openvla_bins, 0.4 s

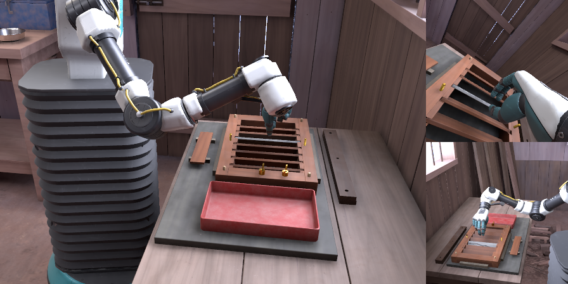R 160 -40 1173, 4 71 70, 17 -70 69, 15, tips 15 32 124, 24 62 125, 7 62 125, -10 40 66, -21 39 60. Base. Camera 603, 1 -89 -46

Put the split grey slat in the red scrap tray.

125 138 134 129 124 125 40 128 128 128 128 128 128 128 128 128 128 128 128 128 128 128 128 128 128
